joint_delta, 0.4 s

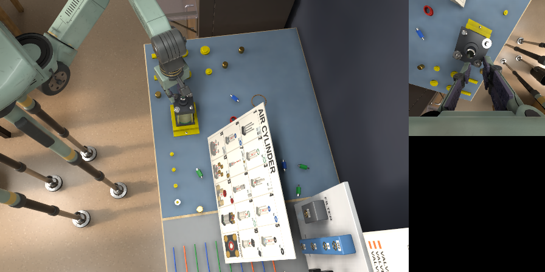R joints -14 111 70 114 62 98 -5, 488 -301 1001, 0 0 -100, -98 19 0, 25. Torso joints 617. Base. Camera 224 -694 1938, 24 23 -95, 74 -68 2

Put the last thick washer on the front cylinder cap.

R575545493447463510432510 B500500500
